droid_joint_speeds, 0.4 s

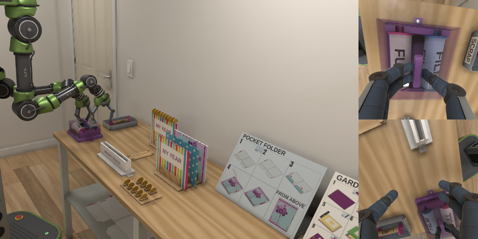R joints 19 -11 124 -10 -74 -165, 420 -359 170, 0 0 -100, -82 57 0, 75, tips 0 -47 145, 12 45 147, -12 45 147. L joints -49 13 85 -23 -59 -148, 473 -159 107, 8 -1 -100, 93 -37 7, 11, tips 0 13 146, 12 -15 146, -12 -15 146. Torso joints 729. Base. Camera -878 -1596 825, 82 46 -34, 51 -86 5

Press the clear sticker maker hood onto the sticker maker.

[0.00, 0.01, -0.01, 0.00, 0.00, 0.00, 0.40, 0.000, 0.000, 0.000, 0.000, 0.000, 0.000, 0.000, 0.000, 0.000, 0.00, 0.00, -0.01, 0.00, 0.00, 0.00, 0.82, 0.000, 0.024, -0.001, 0.000, -0.010, 0.000, 0.000, -0.010, 0.000, -0.001, 0.000, 0.000, 0.000]
